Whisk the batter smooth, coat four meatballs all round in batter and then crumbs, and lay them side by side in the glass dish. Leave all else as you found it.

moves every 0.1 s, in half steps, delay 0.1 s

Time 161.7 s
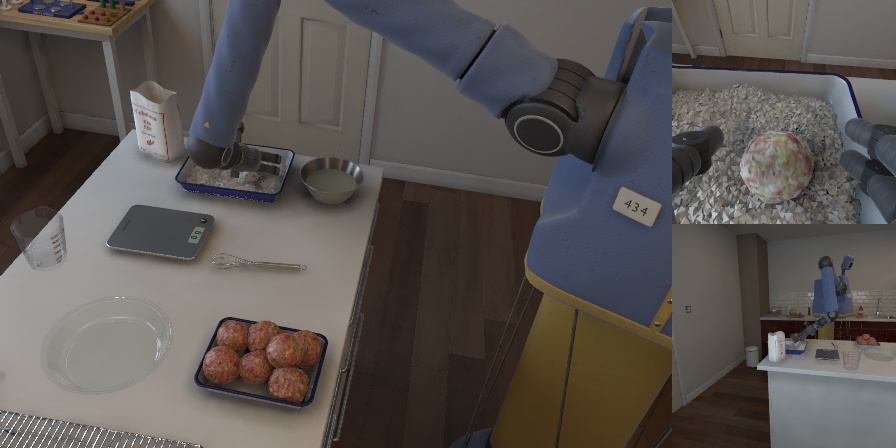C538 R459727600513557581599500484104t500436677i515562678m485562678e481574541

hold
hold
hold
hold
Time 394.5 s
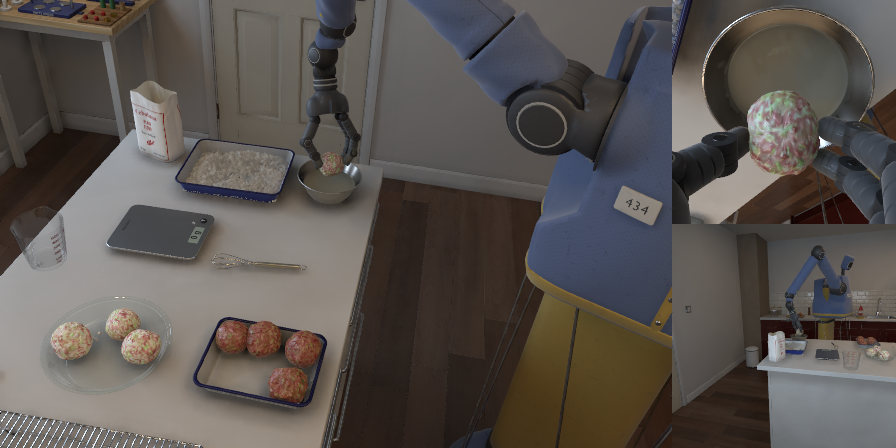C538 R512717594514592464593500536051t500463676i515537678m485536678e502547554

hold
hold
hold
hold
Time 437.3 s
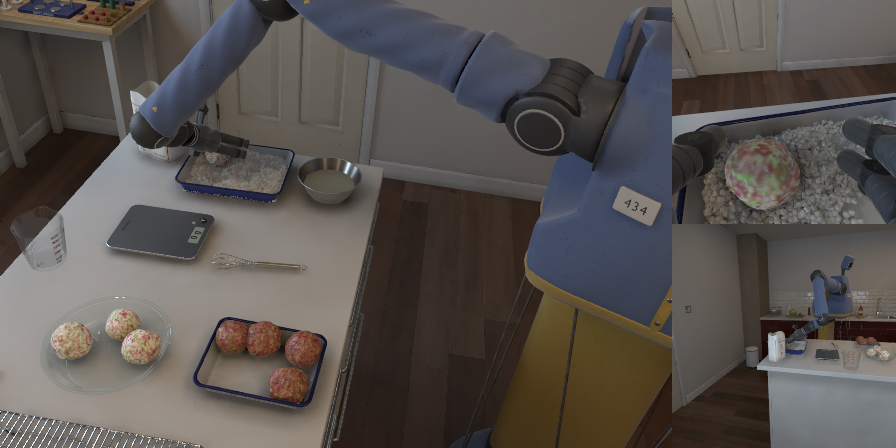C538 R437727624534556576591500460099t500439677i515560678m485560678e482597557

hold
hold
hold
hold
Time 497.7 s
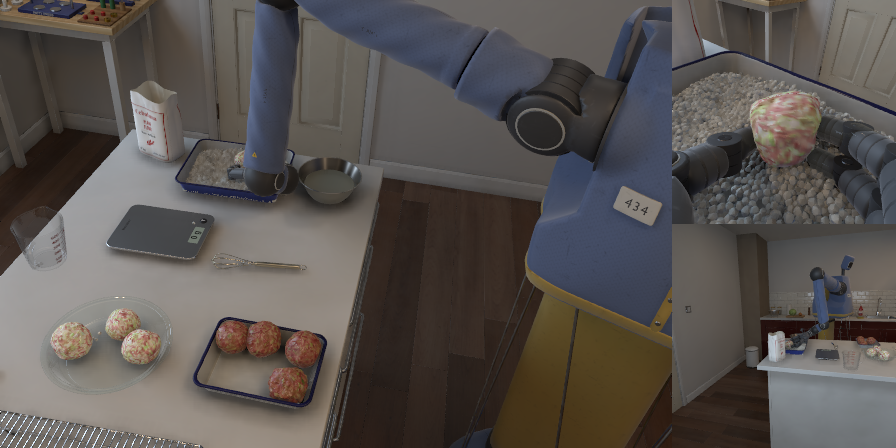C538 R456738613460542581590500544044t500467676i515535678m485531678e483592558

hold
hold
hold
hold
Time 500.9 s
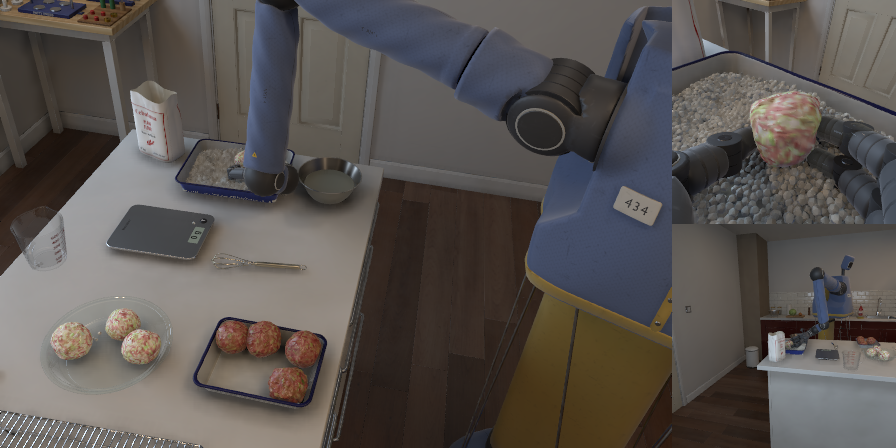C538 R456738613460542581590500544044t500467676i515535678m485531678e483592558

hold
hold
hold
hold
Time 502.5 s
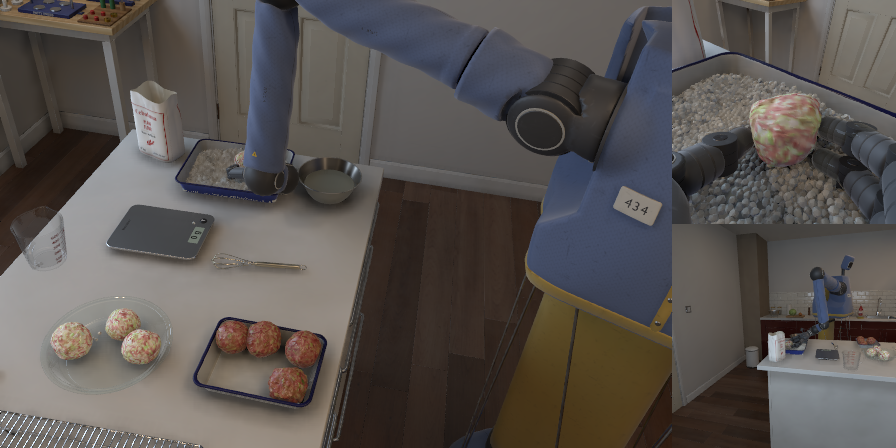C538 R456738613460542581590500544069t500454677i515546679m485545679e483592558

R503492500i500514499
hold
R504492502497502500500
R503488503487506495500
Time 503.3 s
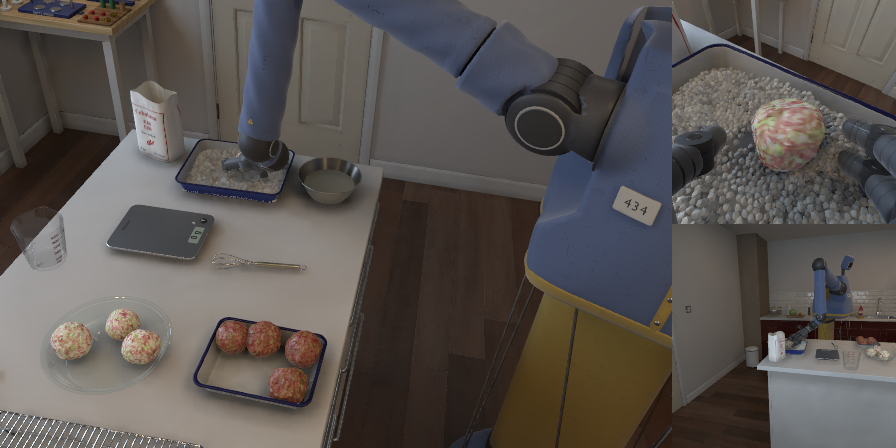C538 R456734614475565572594500533098t500439677i515559678m485559678e489566552

R497470508437522482500
R495468513433524483500
R498470513433522486500e555456542
R500476511437520491500e543486550
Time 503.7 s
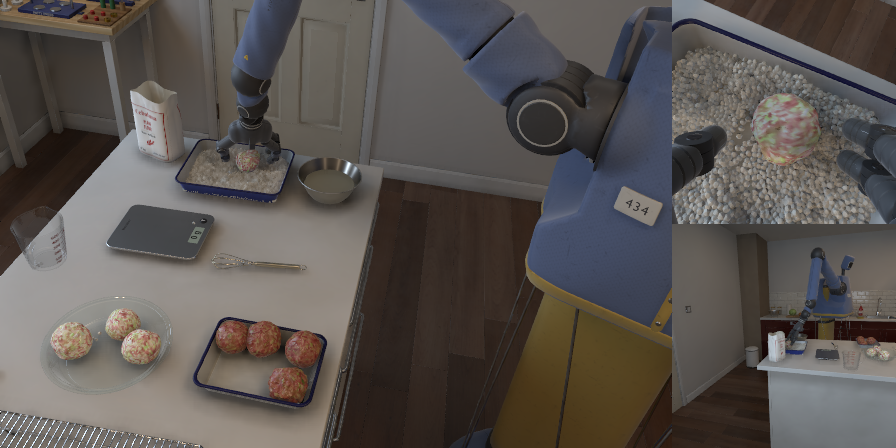C538 R456730614493592538599500517098t500439677i515560678m485559678e502549557

R500482511442518494500
R502486511448518494500
R504490510455516496500
R504494507463512499500
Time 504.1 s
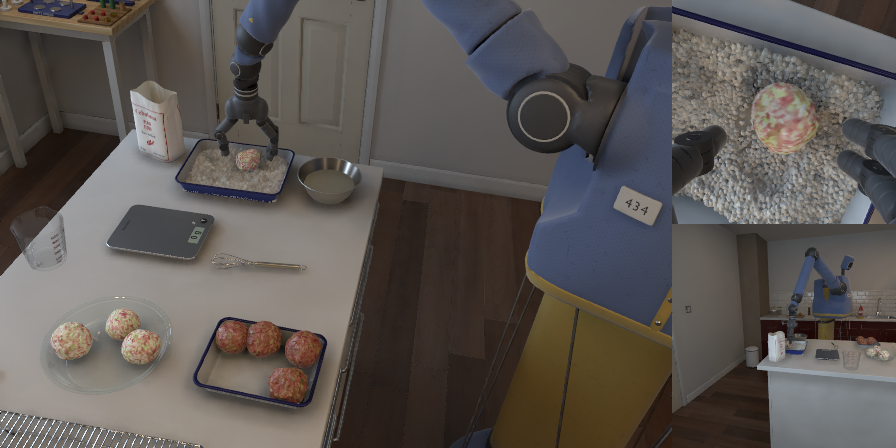C538 R456727615500600502600500503098t500439677i515560678m485559678e511550570

R503498506467512500500
R503498506469512502500
R501498504469512502500
R503498506469510502500
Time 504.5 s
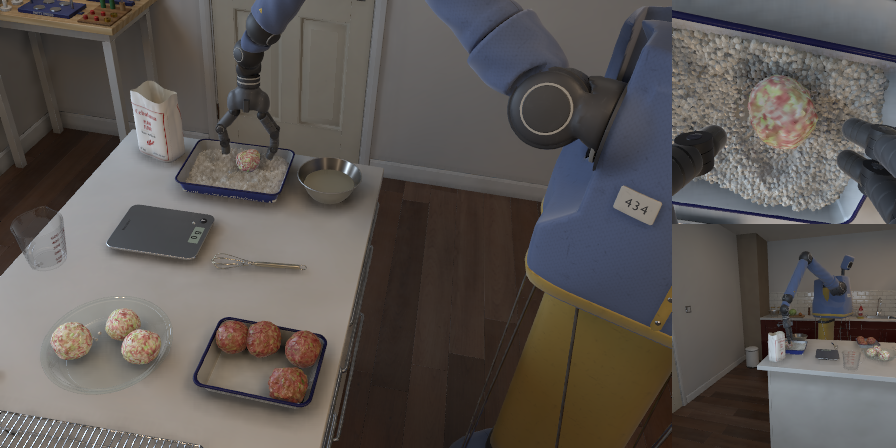C538 R456727616499598478600500495098t500439677i515560678m485559678e519556583

R503498506472510502500
R503498503473510503500
R503496503476510503500
R503496503477508505500
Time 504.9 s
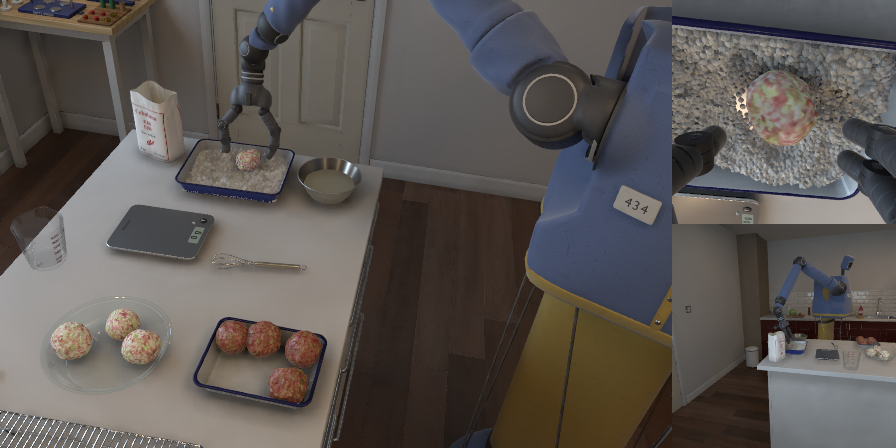C538 R456727617495591460599500487098t500439677i515560678m485559678e528565596

R501498501477508505500
R503500500474510505500
R501498501474510505500
R503498503476510503500
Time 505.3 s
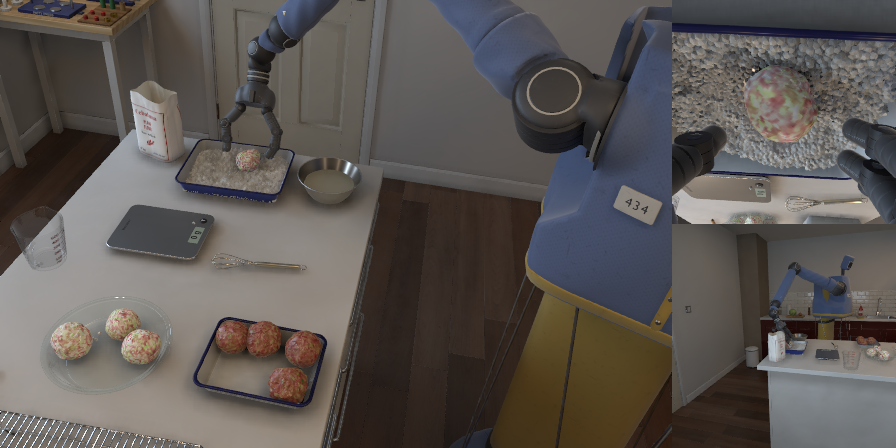C538 R456727618489582444598500480098t500439677i515560678m485559678e540576607

R503498500477508505500
R501498499483506505500
R501498499
hold
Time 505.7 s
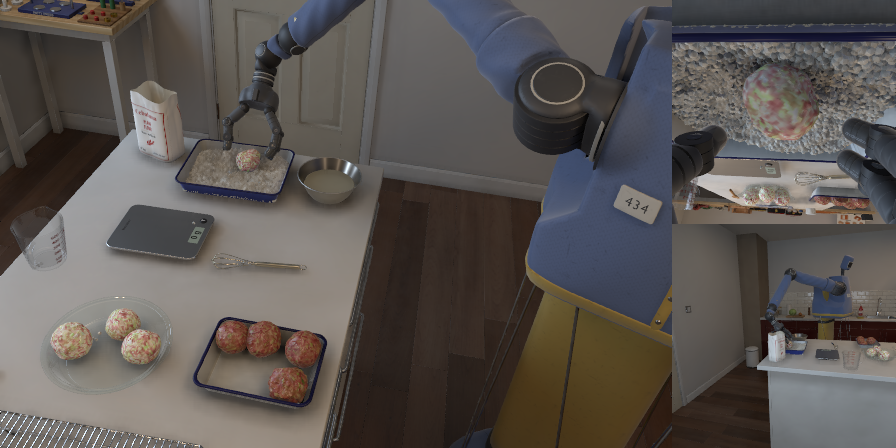C538 R456727618484574435597500476098t500439677i515560678m485559678e548585614

R500496494500500500500
hold
hold
hold
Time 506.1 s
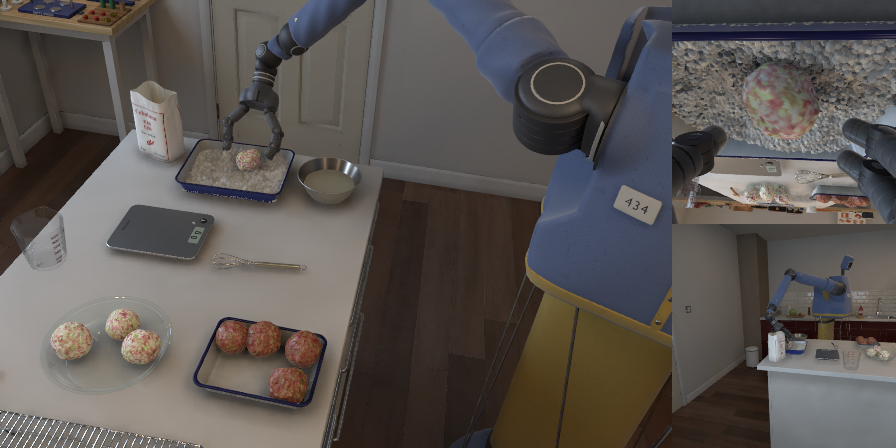C538 R456727618484574435597500476098t500439677i515560678m485559678e548585615

hold
R499498493
hold
hold
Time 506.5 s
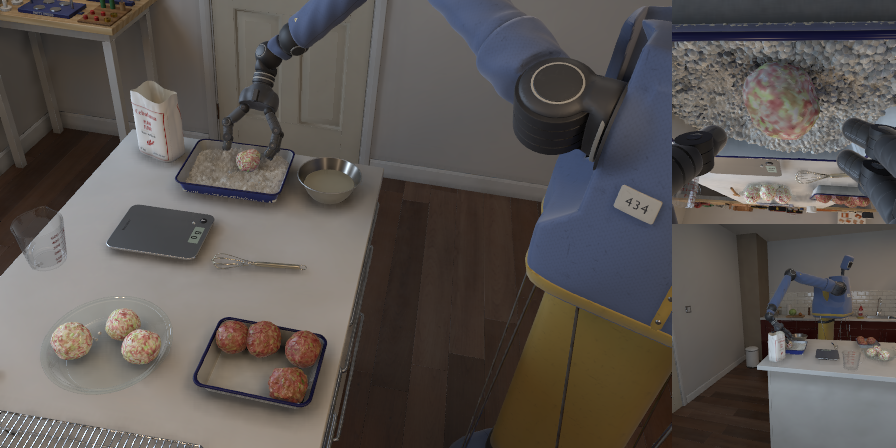C538 R456727617484574435597500476098t500439677i515560678m485559678e547585614

hold
hold
hold
hold
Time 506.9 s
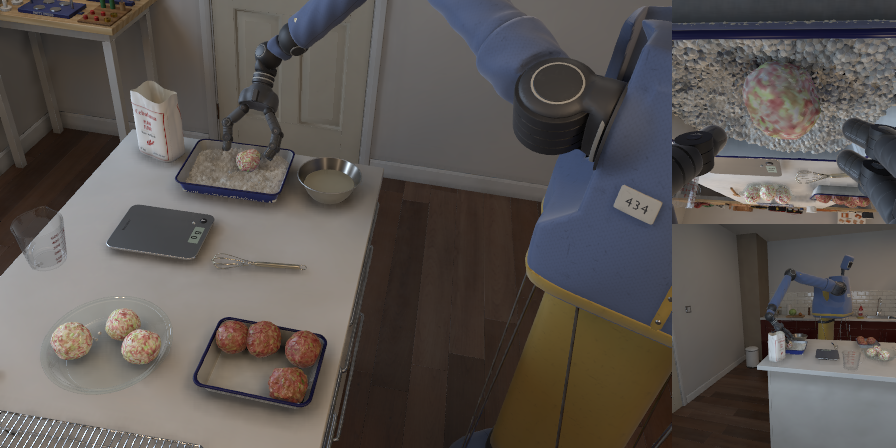C538 R456727617484574435597500476098t500439677i515560678m485559678e547585614

hold
hold
hold
hold
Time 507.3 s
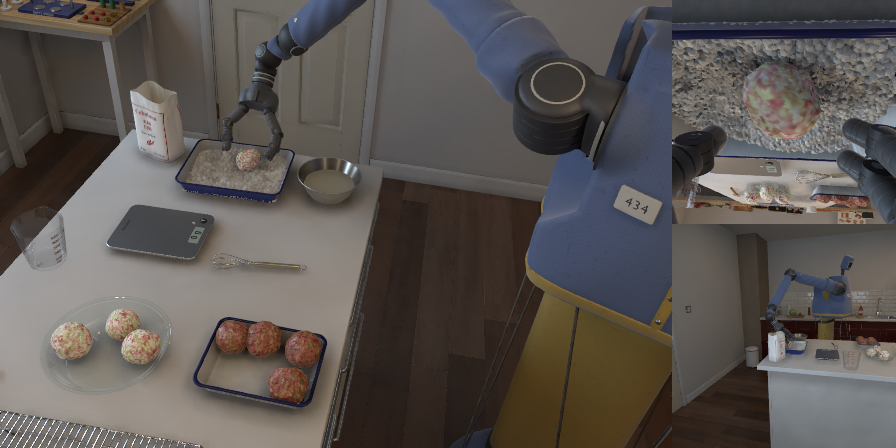C538 R456727617484574435597500476098t500439677i515560678m485559678e547585614

hold
hold
hold
hold
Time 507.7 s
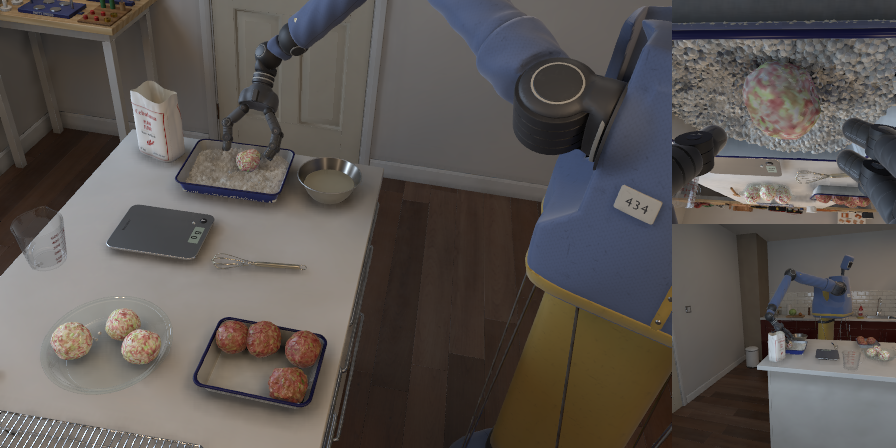C538 R456727617484574435597500476098t500439677i515560678m485559678e547585614

hold
hold
hold
hold
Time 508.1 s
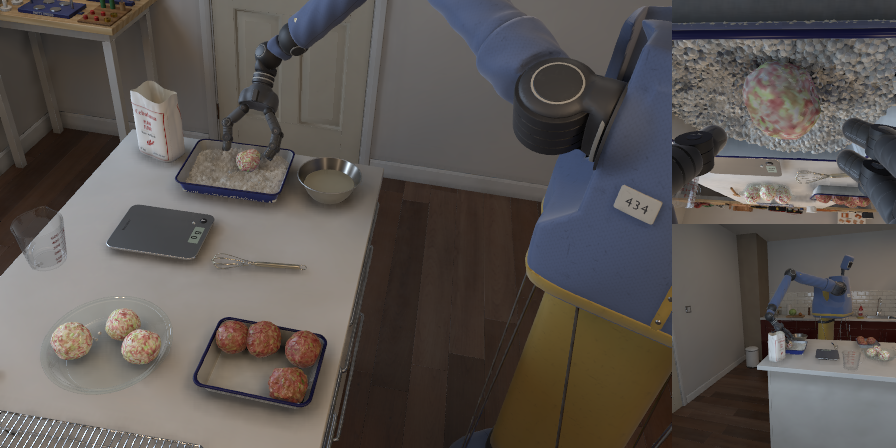C538 R456727617484574435597500476098t500439677i515560678m485559678e547585614

hold
hold
hold
hold
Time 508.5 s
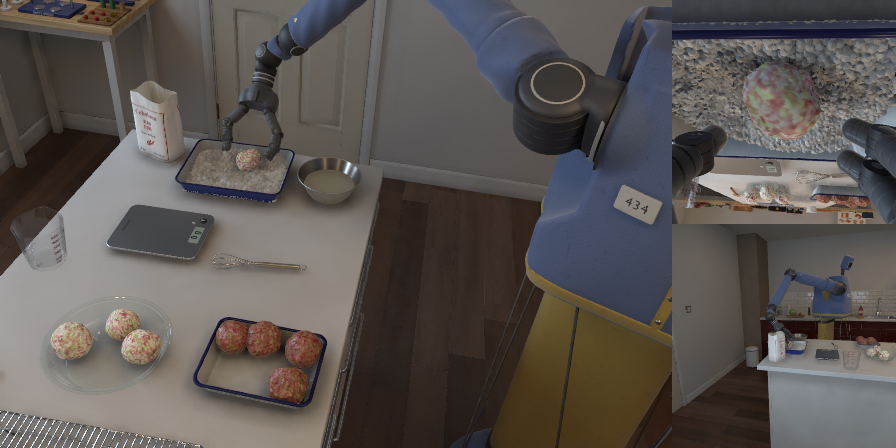C538 R456727617484574435597500476098t500439677i515560678m485559678e547585614

hold
hold
hold
hold
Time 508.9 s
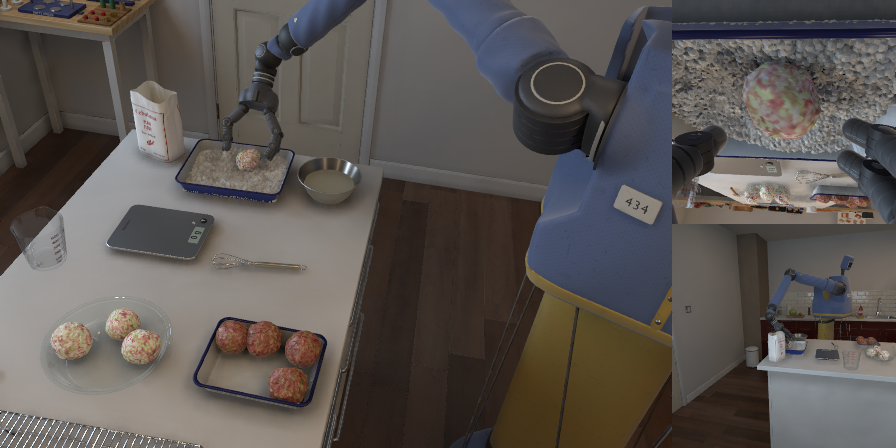C538 R456727617484574435597500476098t500439677i515560678m485559678e547585614

hold
hold
hold
hold
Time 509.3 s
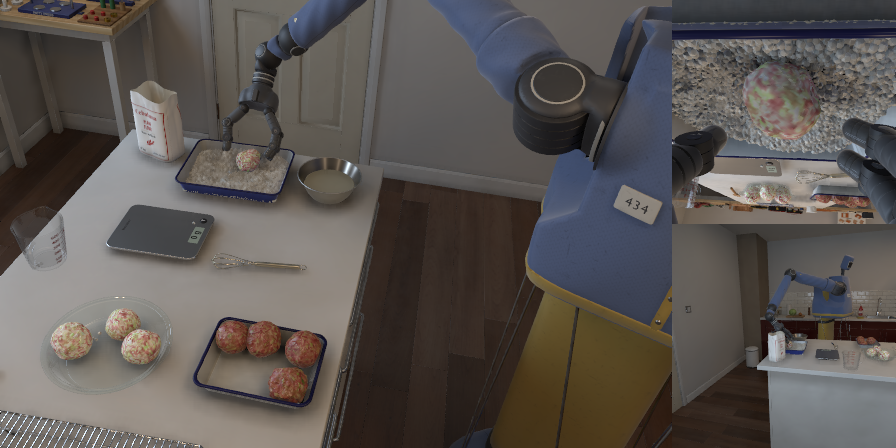C538 R456727617484574435597500476098t500439677i515560678m485559678e547585614

hold
hold
hold
hold
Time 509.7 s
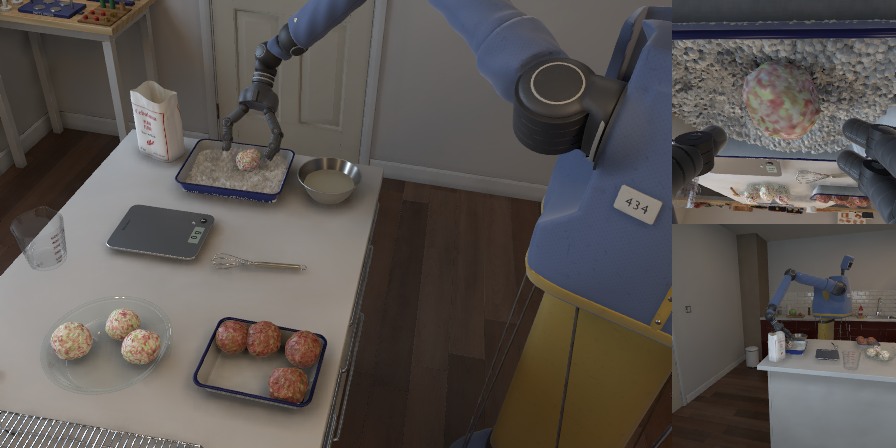C538 R456727617484574435597500476098t500439677i515560678m485559678e547585614

hold
hold
hold
hold
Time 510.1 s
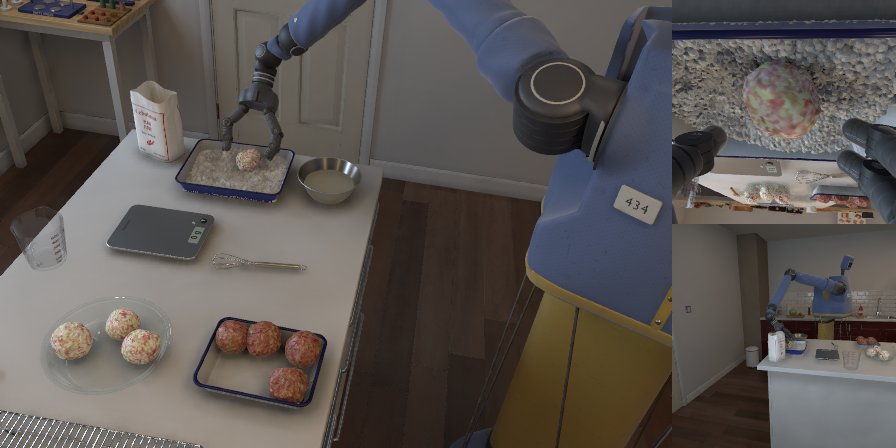C538 R456727617484574435597500476098t500439677i515560678m485559678e547585614

hold
hold
hold
hold
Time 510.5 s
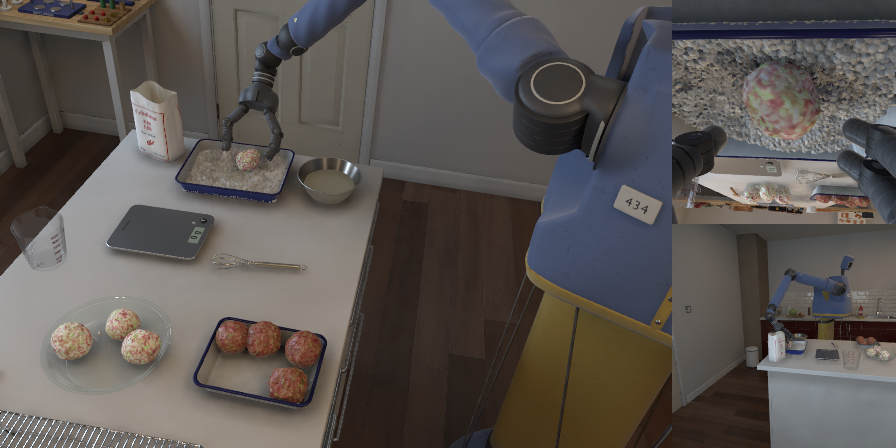C538 R456727617484574435597500476098t500439677i515560678m485559678e547585614

hold
hold
hold
hold
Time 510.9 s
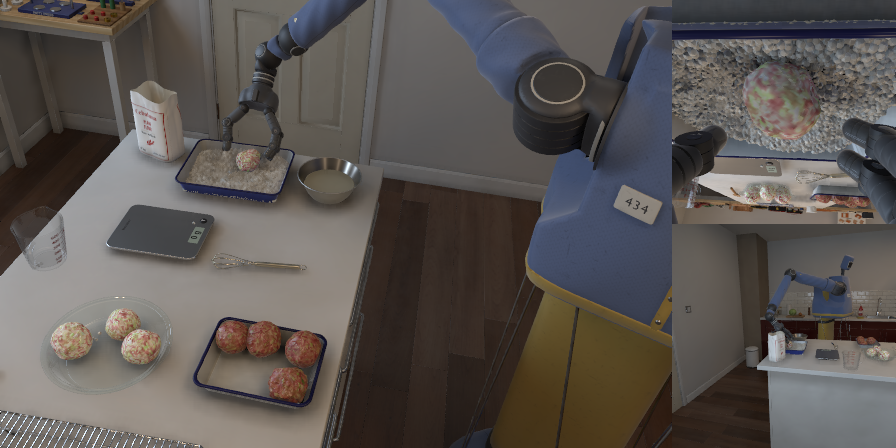C538 R456727617484574435597500476098t500439677i515560678m485559678e547585614

hold
hold
hold
hold
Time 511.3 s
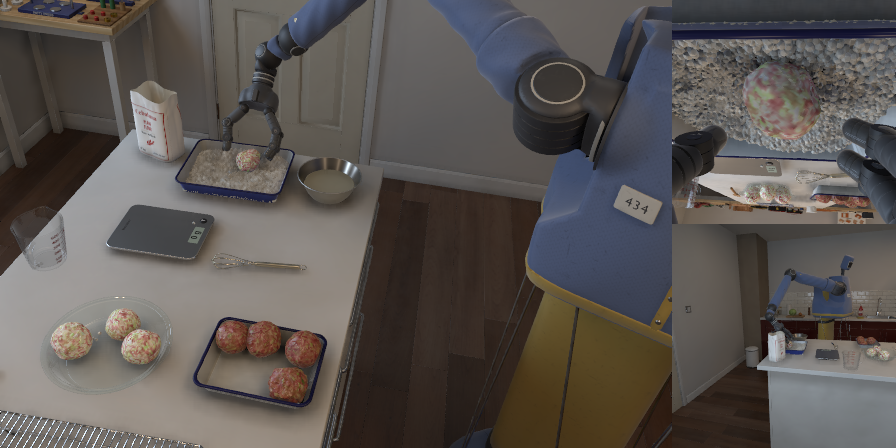C538 R456727617484574435597500476098t500439677i515560678m485559678e547585614

hold
hold
hold
hold
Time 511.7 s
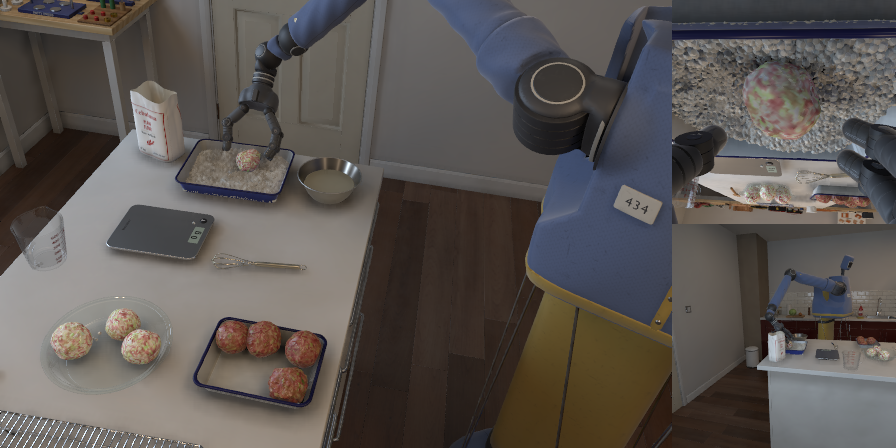C538 R456727617484574435597500476098t500439677i515560678m485559678e547585614

hold
R498502507497490500500t500506500i500496500m500496500
R495512518494478500500t500513500i500488500m500488500
R492530518493474501500i500488500
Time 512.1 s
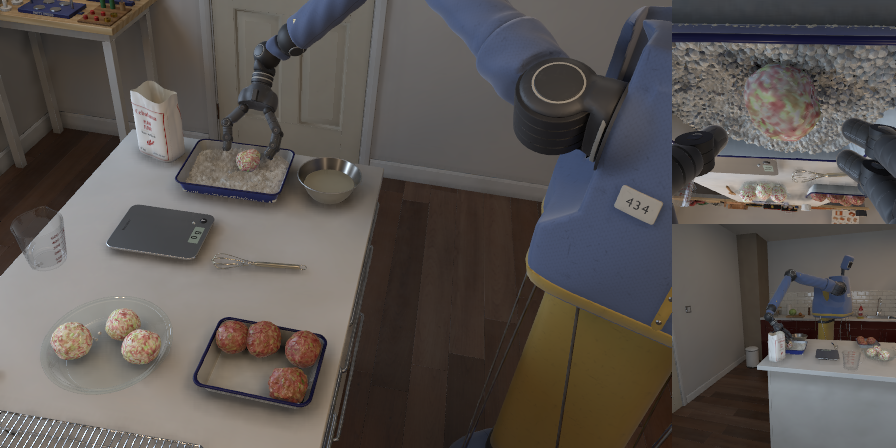C538 R455728619489573432599500484090t500444677i515556678m485556678e545590614

R494540511493478501500t500509500i500488500m500488500
R497536503496484501500t500510500i500488500m500488500
R501524499497490500500t500511500i500488500m500488500
R503510497t500512500i500488500m500488500
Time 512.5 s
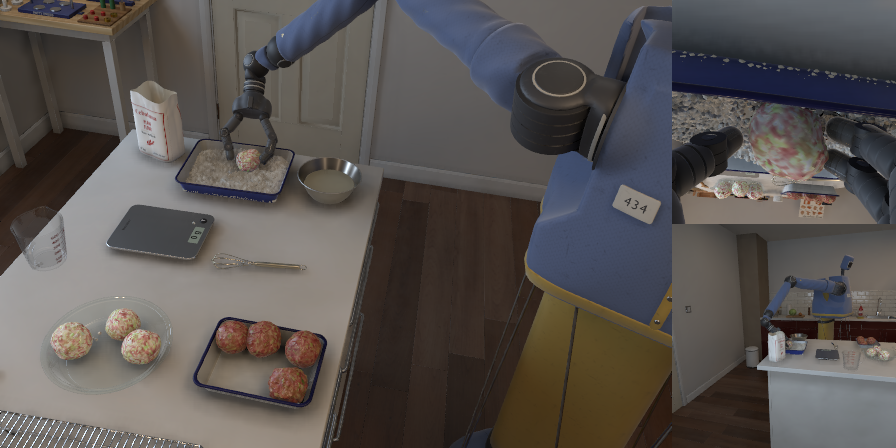C538 R454736621497569428600500496062t500457677i515541678m485542678e539604614

R502502496t500512500i500489500m500488500
Rt500504499i500498499m500496499
Rt500506499i500497499m500495499
Rt500506498i500496499m500494499
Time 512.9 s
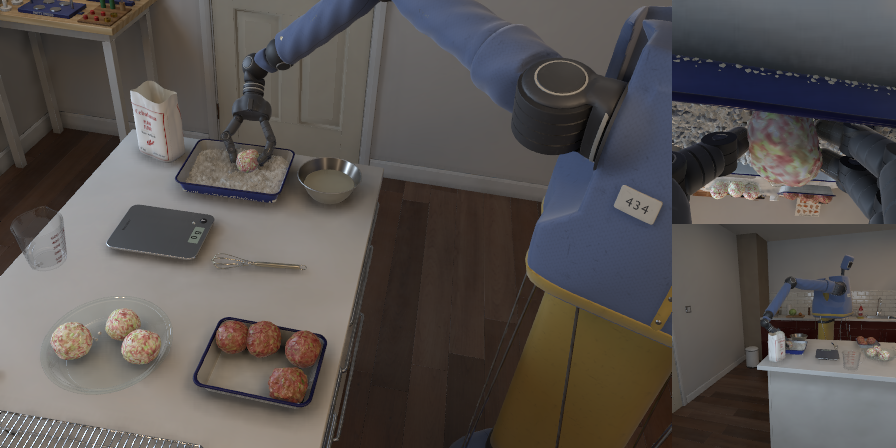C538 R455737621498569428600500497055t500461677i515536678m485539678e539604614

hold
hold
hold
hold
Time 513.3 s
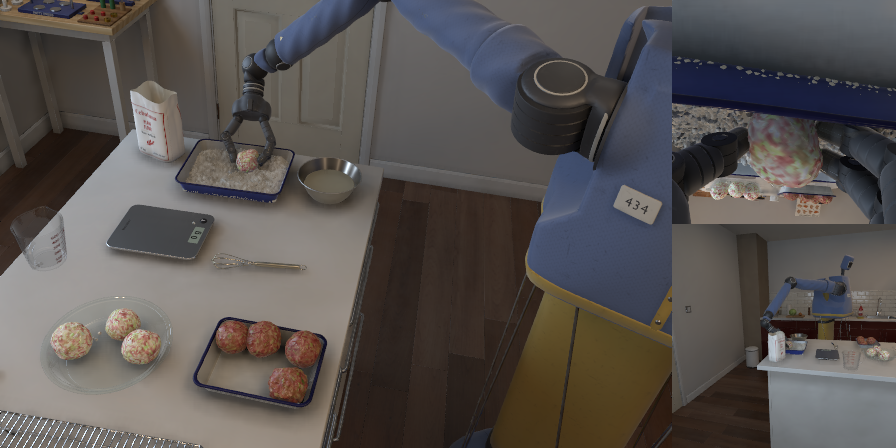C538 R454737621498569428600500497052t500462676i515535678m485537678e539604614

Rm500495499
hold
R502496496501500501500
R502496493508500500500
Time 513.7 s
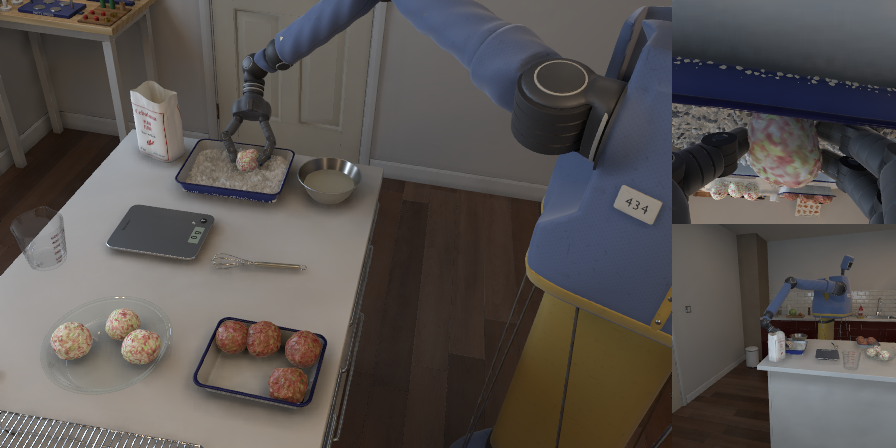C538 R454737621497570428600500497051t500462676i515535678m485537678e539604614

R502494490518498499500
R502494487523498498500e466450472
R502494487524498499500e475452476
R503494489523498501500e474458475
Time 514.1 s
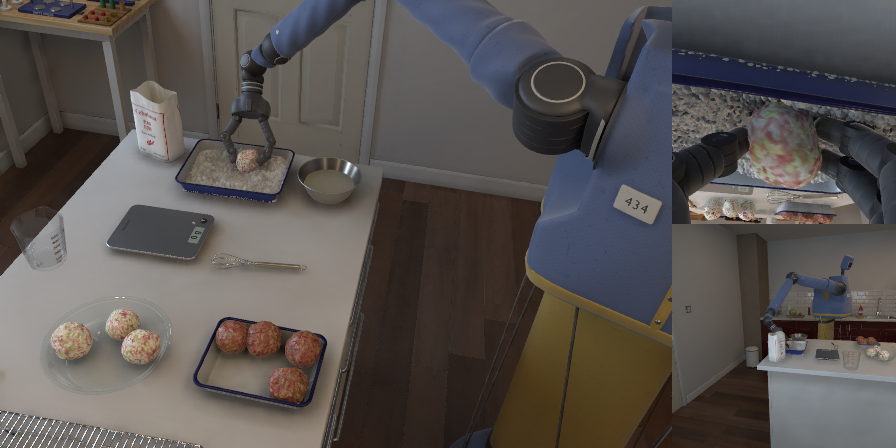C538 R455737620499579439600500498051t500462676i515535678m485537678e534591609

R503494489523498501500e469458469
R503496489524498499500e469462469
R502494487526498498500e470460468
R502494485530498500500e470456465
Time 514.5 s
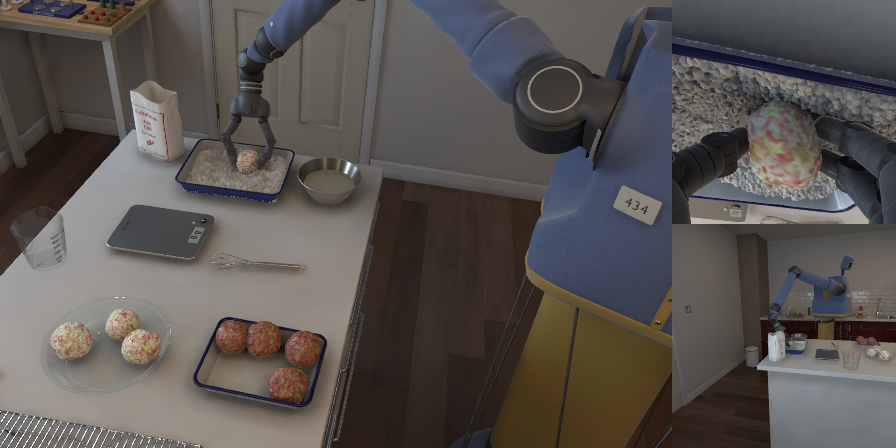C538 R455736619500589454600500499051t500462676i515534678m485537678e529578602

R502494485533498500500e474456464
R503494483535498500500e477462467
R505494482541498500500e479464468
R504494477550496500500e480468470
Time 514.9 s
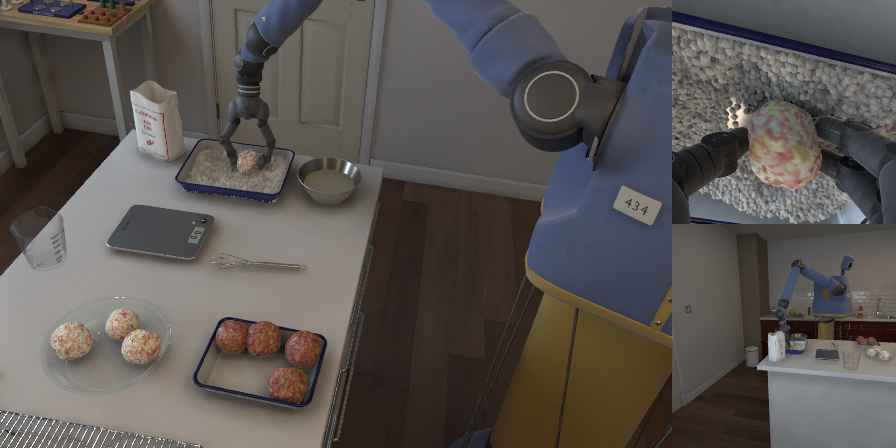C538 R456736616500598479600501501051t500462676i515534678m485537678e527566595

R504494475555496501500e469472461
R505496473559496499500e447480446
R504500472562496499500
R502504470565496502500
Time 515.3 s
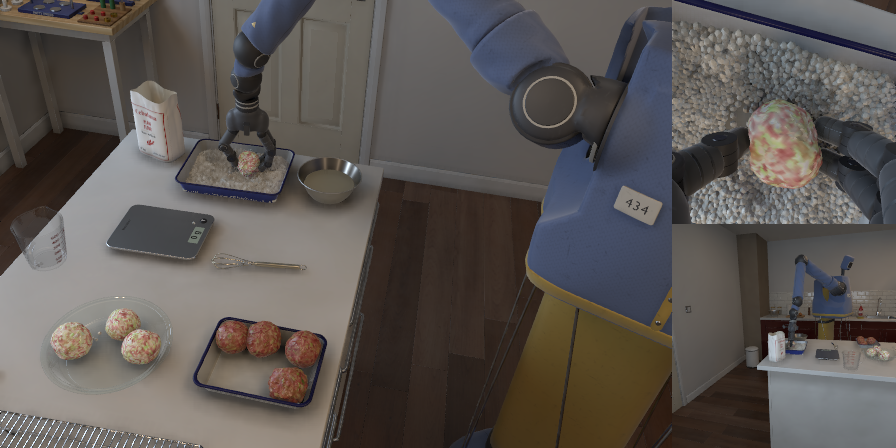C538 R456735612499598520600500505050t500462676i515534678m485536678e520558585

R505508470568496502500
R507510469569496504500
R508510471569496504500
R508512473565498505500
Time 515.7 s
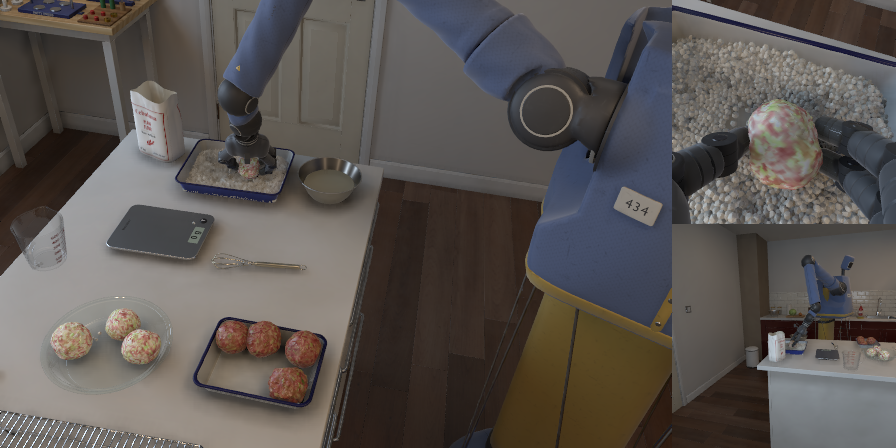C538 R457736608495577564600500509050t500462676i515534678m485536678e502569572

R508512473559498505500
R510510472545498504500
R512508475528500504500
R511496482508504503500e483540491
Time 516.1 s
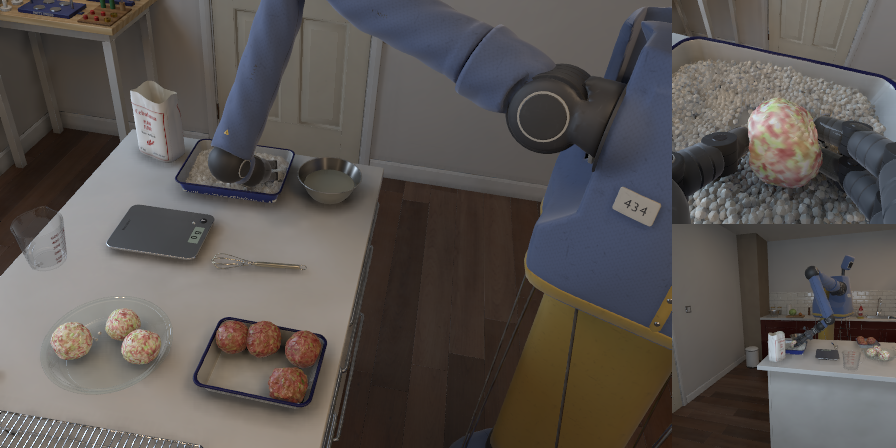C538 R458736603491553584599500511050t500462676i515534678m485536678e490592568

R509484486492506500500e498480489
R503468492475512499500e521424499
R499456496460518499500
R492446500448524500500
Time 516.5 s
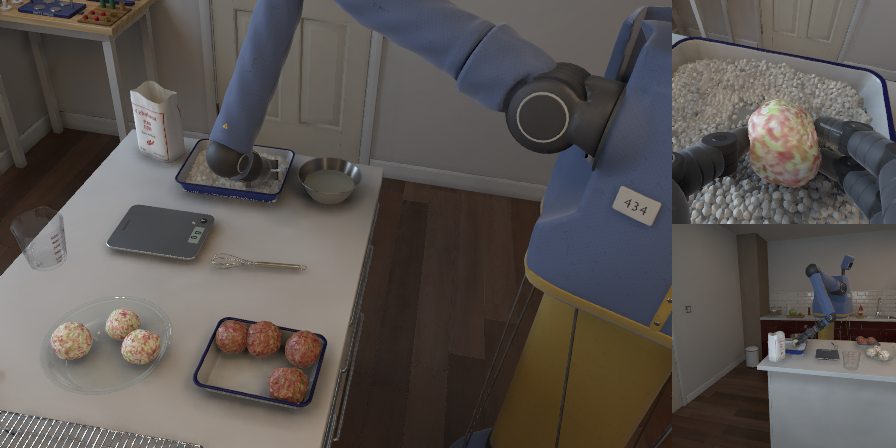C538 R458732600497565576600500503050t500463676i515534678m485536678e494577568

R490446501442528502500
R490456501449524504500
R493470501463516504500
R494484500479510501500
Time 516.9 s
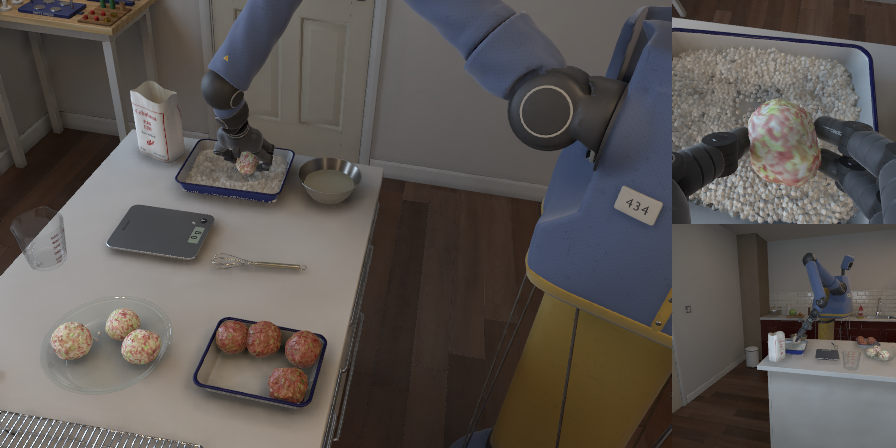C538 R457724599506586550599501487050t500463676i515534678m485536678e509558574

R497492500
R501496499
R504496499499500501500
R504494499
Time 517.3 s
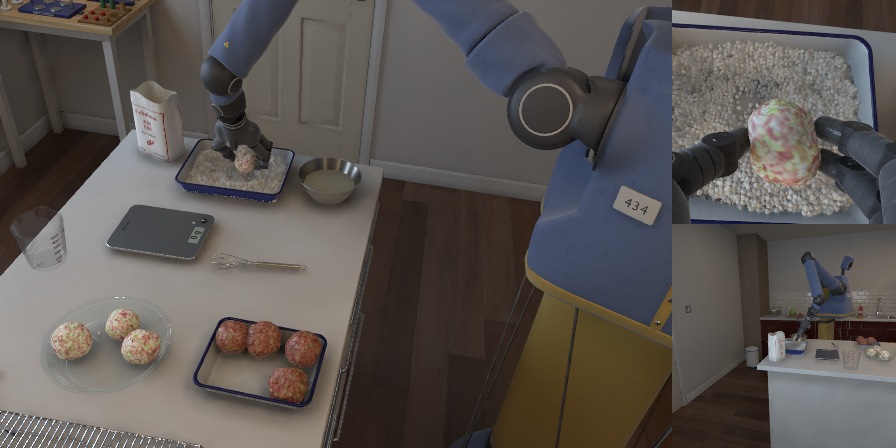C538 R456723600508588546599500484050t500463676i515534678m485536678e511557575

hold
hold
hold
hold
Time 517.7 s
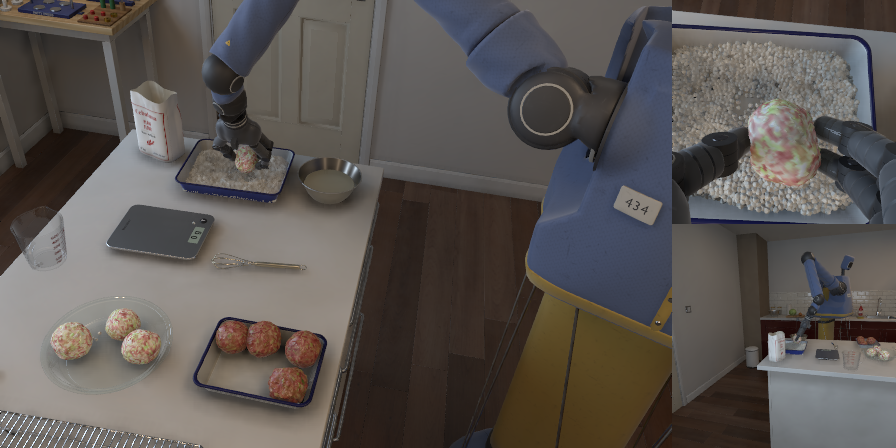C538 R456723600507588546599500484050t500463676i515534678m485536678e511556575

hold
hold
hold
hold
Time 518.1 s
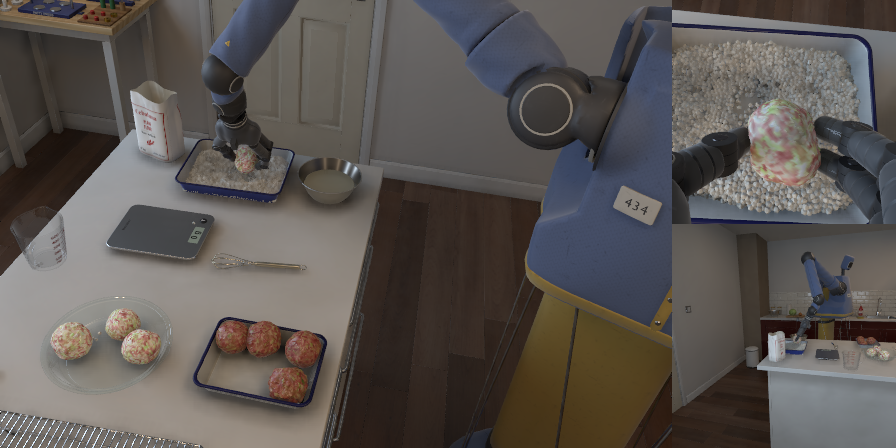C538 R456723600507588546599500484050t500463676i515534678m485536678e511556575

hold
hold
hold
hold
